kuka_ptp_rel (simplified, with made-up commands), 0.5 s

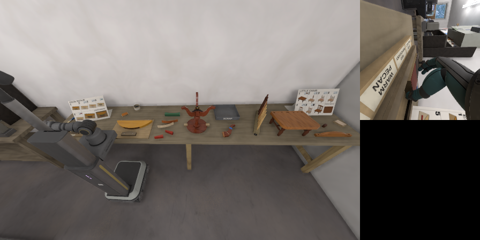R joints -99 77 -35 75 37 -23 -34, 294 594 800, 68 20 -70, 0 96 28, 61, tips 12 2 104, 18 75 105, 3 76 105. Torso joints 564. Base. Camera -544 -825 1751, 71 9 -70, 6 -100 -7

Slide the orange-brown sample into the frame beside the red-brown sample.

PTP_REL {A1 0.36, A2 -15.18, A3 0.50, A4 21.43, A5 -8.02, A6 -3.94, A7 3.80}
GRIP(67.6)
SET_thumb({thumb_x -0.1, thumb_y -2.9, thumb_z 0.0})
SET_index({index_x 0.1, index_y 4.2, index_z 0.1})
SET_middle({middle_x 0.0, middle_y 3.8, middle_z 0.0})
